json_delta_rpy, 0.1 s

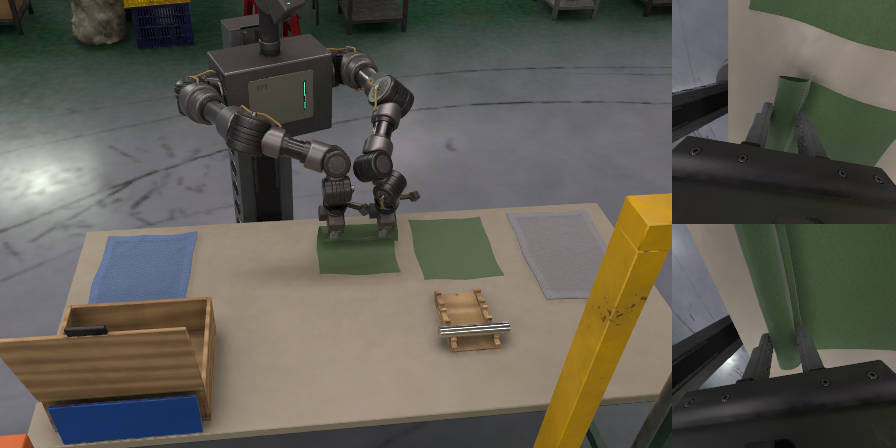R 519 -4 53, -32 11 -94, 88 -32 -34, 31. L 568 132 52, -32 11 -94, 89 -32 -34, 31. Base. Camera 1833 -647 1259, -70 35 -63, 43 90 1

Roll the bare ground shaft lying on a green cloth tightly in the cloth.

{"right": {"position": {"x": 2.5, "y": -1.2, "z": -2.9}, "grip": 0.19}, "left": {"position": {"x": 2.4, "y": -1.2, "z": -2.9}, "grip": 0.19}}
